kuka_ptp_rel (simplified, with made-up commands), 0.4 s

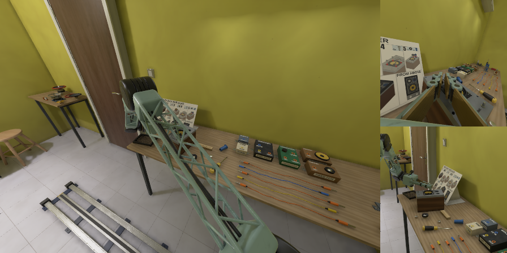R joints -16 62 76 -65 99 139, 884 -77 182, -16 -97 -16, -99 15 6, 8. Torso joints 31. Base. Head -24 32. Camera 62 174 722, 77 -34 -54, -40 -92 0

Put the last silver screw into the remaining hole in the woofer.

PTP_REL {A1 -0.06, A2 0.34, A3 -0.12, A4 0.08, A5 -0.06, A6 0.22}
GRIP(0.0)
